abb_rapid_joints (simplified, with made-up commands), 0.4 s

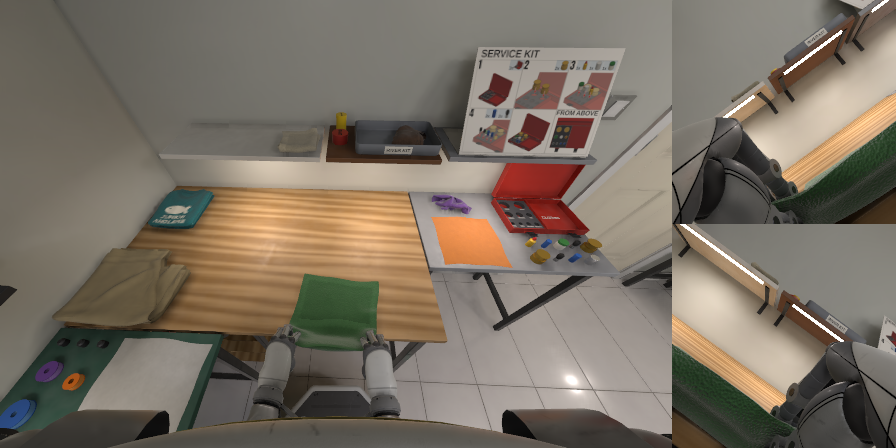R joints -24 27 -59 106 -98 -55 107, 304 -87 47, 68 2 -74, 74 1 68, 2, tips 16 36 135, 26 53 135, 8 56 135, -11 52 132. L joints -18 37 -62 108 -93 -55 110, 319 118 47, 67 -7 -74, -73 8 -68, 0, tips 16 -37 135, 26 -53 135, 3 -54 134, -11 -52 132. Torso joints 821. Base. Head 0 48. Camera 129 0 738, 67 0 -74, 0 -100 0
T_ROB_R: MoveAbsJ [-24.4,27.3,-59.0,105.9,-97.7,-55.2,107.4], v10, fine, tool0;
T_ROB_R: g_MoveTo 1.6;
T_ROB_R: Set_thumb [16.1,36.3,135.1];
T_ROB_R: Set_index [26.0,52.5,135.2];
T_ROB_R: Set_middle [8.4,55.6,135.0];
T_ROB_R: Set_ring [-11.2,51.8,131.5];
T_ROB_L: MoveAbsJ [-18.4,36.6,-62.2,108.3,-92.6,-55.2,110.3], v10, fine, tool0;
T_ROB_L: g_MoveTo 0.5;
T_ROB_L: Set_thumb [16.3,-37.2,135.1];
T_ROB_L: Set_index [25.9,-53.3,135.5];
T_ROB_L: Set_middle [3.3,-54.4,134.4];
T_ROB_L: Set_ring [-11.3,-51.7,131.8];
Set_torso [820.7];
Set_base [0.0,0.0,0.0];
Set_head [-0.1,48.1];

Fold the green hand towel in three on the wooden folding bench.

T_ROB_R: MoveAbsJ [-24.8,27.1,-58.5,107.5,-95.4,-54.1,104.6], v20, fine, tool0;
T_ROB_R: g_MoveTo 0.0;
T_ROB_R: Set_thumb [23.2,84.7,109.0];
T_ROB_R: Set_index [16.9,27.6,121.5];
T_ROB_R: Set_middle [5.2,41.4,127.5];
T_ROB_R: Set_ring [-11.2,51.6,131.4];
T_ROB_L: MoveAbsJ [-18.7,36.5,-61.7,109.9,-90.0,-54.2,107.6], v20, fine, tool0;
T_ROB_L: g_MoveTo 0.0;
T_ROB_L: Set_thumb [23.3,-84.2,110.1];
T_ROB_L: Set_index [17.1,-27.2,121.7];
T_ROB_L: Set_middle [5.3,-43.2,128.1];
T_ROB_L: Set_ring [-11.3,-51.6,131.7];
